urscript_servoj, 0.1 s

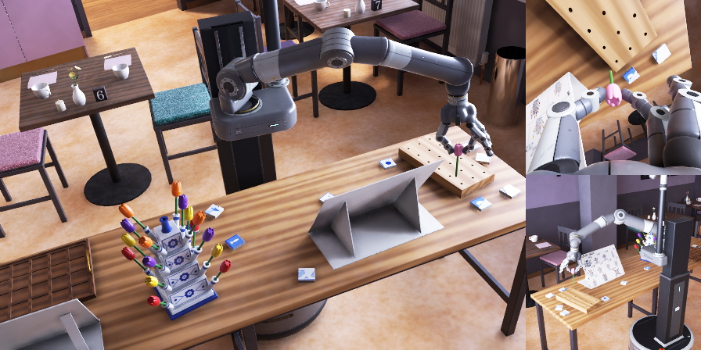R joints -52 63 36 59 -62 73 4, 358 688 207, 12 7 -99, 45 88 12, 22, tips 0 -24 176, 30 97 176, 0 21 178, -30 98 175. Torso joints 816. Base. Camera 1730 -144 1296, -79 9 -60, 19 98 -10
servoj([-0.8989, 1.1080, 0.6212, 1.0297, -1.0800, 1.2748, 0.0755])
rq_move(219)
set_thumb([0.000, -0.024, 0.176])
set_index([0.030, 0.097, 0.176])
set_middle([0.000, 0.021, 0.178])
set_ring([-0.030, 0.098, 0.175])
set_torso([0.816])
set_base([0.000, 0.000, 0.0000])

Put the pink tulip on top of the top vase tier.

servoj([-0.8347, 1.0553, 0.6607, 1.1366, -1.0989, 1.2479, 0.1098])
rq_move(243)
set_thumb([0.000, -0.015, 0.172])
set_middle([0.000, 0.006, 0.173])
set_ring([-0.030, 0.094, 0.177])
set_torso([0.818])
set_base([0.000, 0.000, -0.0003])
